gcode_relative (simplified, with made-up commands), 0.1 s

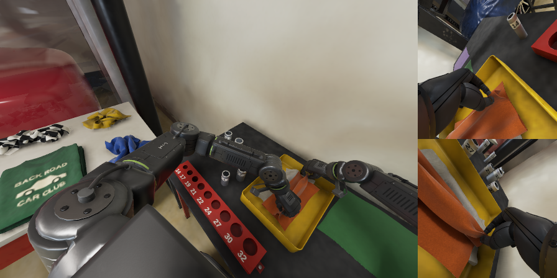R 640 -103 61, 25 -6 -97, 26 97 1, 0, tips 13 33 104, 14 47 105, 5 37 55, -9 35 48, -19 34 44. L 427 -57 60, 16 -5 -99, 26 97 -1, 0, tips 12 -34 103, 14 -45 104, 5 -38 53, -9 -36 47, -18 -35 43. Base. Head 36 44. Camera 121 48 601, 58 43 -69, 59 -81 0

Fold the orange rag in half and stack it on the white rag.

T1 G91 G1 X0.0 Y-0.6 Z-5.4
T2 G91 G1 X-0.2 Y-0.2 Z-5.3
